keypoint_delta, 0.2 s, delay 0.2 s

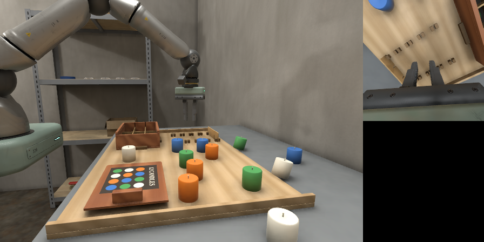R 33 114 760, 0 100 -1, -96 0 29, 23. Base. Camera 1013, 0 16 99, 100 1 0

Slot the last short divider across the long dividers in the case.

R555504507504499514500499489
